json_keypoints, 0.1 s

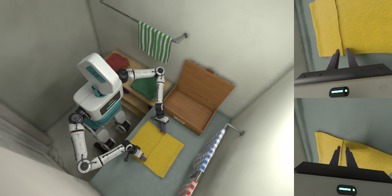R 534 -103 846, 47 16 -87, -88 0 -48, 22. L 535 180 845, 46 -26 -85, -88 1 -48, 29. Base. Camera 683 -370 2303, -27 43 -86, 80 60 5
{"right": {"points": [477.4, -122.6, 949.5, 552.9, -103.1, 855.9, 515.8, -103.0, 835.5]}, "left": {"points": [479.1, 211.5, 947.1, 513.1, 180.2, 833.7, 556.0, 180.0, 857.2]}, "base": [0.0, 0.0, 0.000]}

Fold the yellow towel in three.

{"right": {"points": [462.3, -115.1, 964.7, 537.2, -99.7, 868.3, 487.9, -99.6, 845.4]}, "left": {"points": [462.5, 205.0, 962.2, 487.6, 178.8, 844.6, 536.3, 178.5, 867.5]}}
